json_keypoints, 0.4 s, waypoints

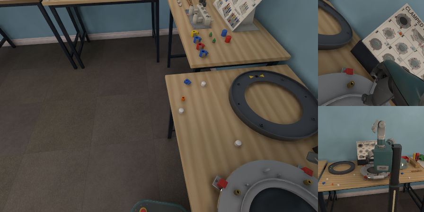R 247 -504 908, -1 -18 -98, 48 -86 16, 36, tips 15 12 124, 15 82 125, 6 43 74, -10 40 66, -22 39 60. Base. Camera 120 3 1441, 57 8 -82, 13 -99 0
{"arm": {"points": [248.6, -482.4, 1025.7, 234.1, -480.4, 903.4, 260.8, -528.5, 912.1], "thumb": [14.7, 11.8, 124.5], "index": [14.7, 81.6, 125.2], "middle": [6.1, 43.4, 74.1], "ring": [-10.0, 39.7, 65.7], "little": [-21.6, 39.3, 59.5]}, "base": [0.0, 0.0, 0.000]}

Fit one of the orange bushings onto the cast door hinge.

{"arm": {"points": [353.8, -394.7, 1023.3, 328.8, -413.1, 905.6, 358.7, -440.1, 910.5], "thumb": [14.7, 20.0, 124.5], "index": [14.8, 70.2, 125.2], "middle": [5.8, 43.9, 73.8], "ring": [-9.9, 40.0, 65.8], "little": [-21.4, 39.4, 59.6]}}
